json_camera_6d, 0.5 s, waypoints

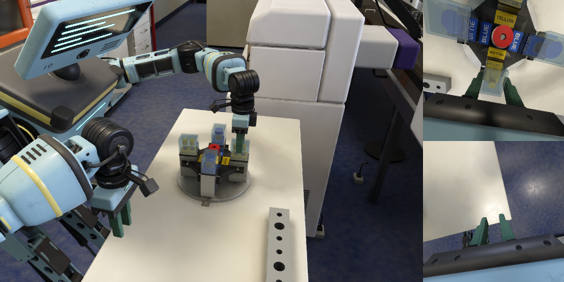R -187 176 733, -1 85 52, -25 50 -83, 25. L 91 12 1109, 0 85 52, 17 -52 84, 43. Base. Camera 727, 1 -86 -52
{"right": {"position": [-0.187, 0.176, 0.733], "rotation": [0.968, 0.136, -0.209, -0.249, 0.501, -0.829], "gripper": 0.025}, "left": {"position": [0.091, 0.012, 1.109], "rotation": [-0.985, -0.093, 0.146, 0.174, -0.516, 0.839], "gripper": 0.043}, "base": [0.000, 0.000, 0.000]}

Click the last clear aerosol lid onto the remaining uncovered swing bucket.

{"right": {"position": [-0.186, 0.177, 0.733], "rotation": [0.968, 0.137, -0.209, -0.249, 0.501, -0.829], "gripper": 0.025}, "left": {"position": [0.091, 0.025, 1.117], "rotation": [-0.985, -0.101, 0.143, 0.174, -0.511, 0.842], "gripper": 0.033}, "base": [0.000, 0.000, 0.000]}
